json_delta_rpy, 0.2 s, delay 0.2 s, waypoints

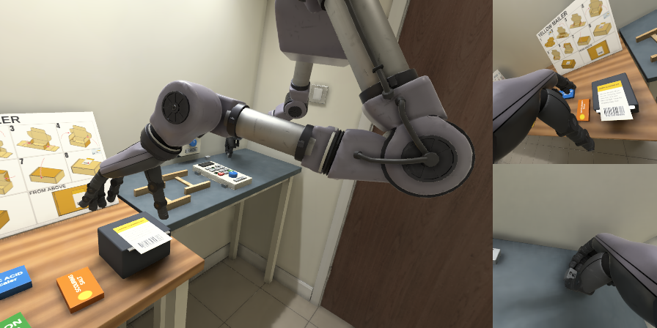R 354 -642 25, 0 -1 -100, 55 -84 0, 22, tips 15 28 125, 22 64 126, 5 65 126, -11 40 66, -27 37 59. L 260 300 188, 0 0 -100, -100 0 0, 96, tips 15 12 123, 26 -105 124, 5 -106 125, -16 -106 122, -40 -102 103. Base. Camera -12 673 443, 19 -93 -32, -96 -24 13

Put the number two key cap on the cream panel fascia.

{"right": {"position": {"x": 0.1, "y": 0.5, "z": 5.0}, "rotation": {"roll": 0.0, "pitch": 0.0, "yaw": -0.5}, "grip": 0.06, "thumb": {"thumb_x": 1.0, "thumb_y": 8.2, "thumb_z": -2.9}, "index": {"index_x": 0.0, "index_y": -2.9, "index_z": -1.5}, "middle": {"middle_x": 0.0, "middle_y": -1.6, "middle_z": -1.5}, "ring": {"ring_x": 0.0, "ring_y": 0.0, "ring_z": -3.0}, "little": {"little_x": 0.0, "little_y": 0.0, "little_z": -3.0}}, "left": {"position": {"x": -0.1, "y": 0.1, "z": 0.0}}, "base": {"forward": -0.1, "left": -0.2, "turn_left": 0.0}}
